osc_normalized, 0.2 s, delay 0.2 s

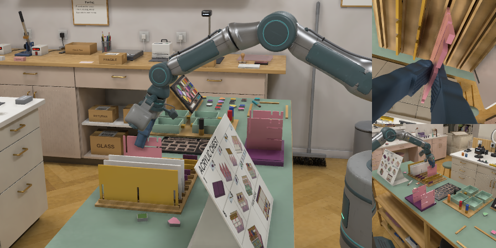R 822 7 981, 34 4 -94, -12 99 0, 4. Base. Camera 204 1395 1522, 30 -91 -30, -95 -31 -1

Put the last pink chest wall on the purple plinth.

[-0.092, -0.062, 0.141, 0.000, 0.000, 0.000, 1.00, 0.000, 0.000, 0.000]
